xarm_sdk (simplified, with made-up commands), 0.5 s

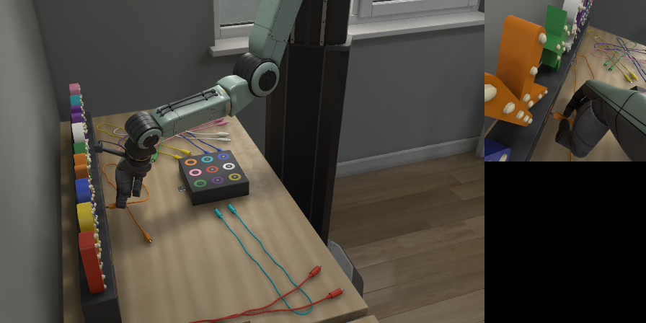R 473 -398 47, 43 -8 -90, -81 -48 -35, 0, tips 24 42 128, 24 68 131, 8 55 75, -14 52 67. Base. Camera 1377 190 840, -81 -22 -53, -26 97 -1
arm.set_servo_cartesian([473.5, -398.0, 46.9, -158.8, -15.8, -65.3])
arm.set_gripper_position(2)
arm.move_thumb(23.9, 41.6, 128.4)
arm.move_index(24.4, 67.5, 131.2)
arm.move_middle(8.0, 54.6, 75.4)
arm.move_ring(-13.6, 52.4, 67.2)
base.move(0.0, 0.0, 0.0)

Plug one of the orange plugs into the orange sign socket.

arm.set_servo_cartesian([478.4, -403.1, 47.0, -159.2, -15.2, -64.7])
arm.set_gripper_position(0)
arm.move_thumb(24.5, 51.0, 124.4)
arm.move_index(26.1, 58.7, 127.1)
arm.move_middle(8.1, 54.6, 75.6)
arm.move_ring(-13.6, 52.4, 67.3)
